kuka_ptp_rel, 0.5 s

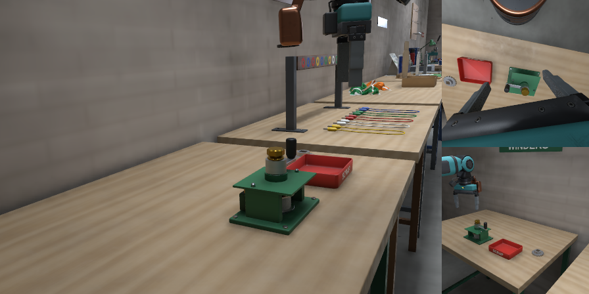R joints 17 -7 92 0 95 -17, 548 -153 258, 0 0 -100, 0 100 0, 110. Camera 678 568 302, 15 -96 -23, -99 -14 -5

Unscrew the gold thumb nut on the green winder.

PTP_REL {A1 -0.36, A2 0.67, A3 -0.29, A4 0.01, A5 -0.27, A6 8.83}
GRIP(45.5)
